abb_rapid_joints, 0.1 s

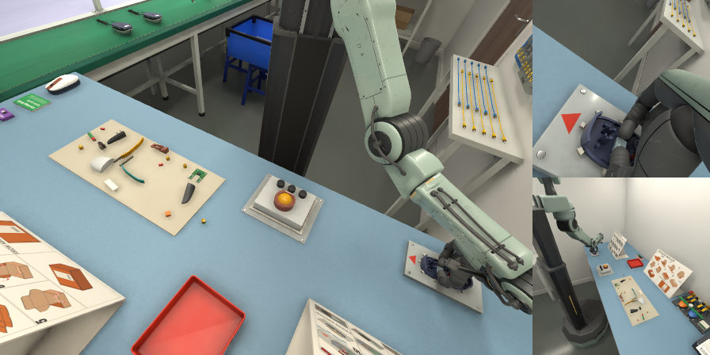R joints -31 42 48 32 -107 -116, 515 368 16, 1 -1 -100, -88 48 -2, 4, tips 22 38 129, 24 70 131, 8 53 78, -13 50 69. Torso joints 650. Base. Camera 766 -152 621, -64 6 -76, -4 99 11
MoveAbsJ [-30.9,41.9,47.8,31.9,-107.2,-115.6], vmax, fine, tool0;
g_MoveTo 4.1;
Set_thumb [22.1,38.3,128.8];
Set_index [24.2,70.0,130.8];
Set_middle [8.4,53.0,78.2];
Set_ring [-13.4,50.3,69.0];
Set_torso [650.4];
Set_base [0.0,0.0,0.0];

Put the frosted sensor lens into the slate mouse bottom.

MoveAbsJ [-30.9,41.9,47.7,31.9,-107.1,-115.6], vmax, fine, tool0;
g_MoveTo 0.0;
Set_thumb [22.4,42.5,126.9];
Set_index [25.4,66.4,129.4];
Set_middle [8.3,52.6,78.9];
Set_ring [-13.4,50.0,69.6];
Set_base [0.3,0.0,0.0];
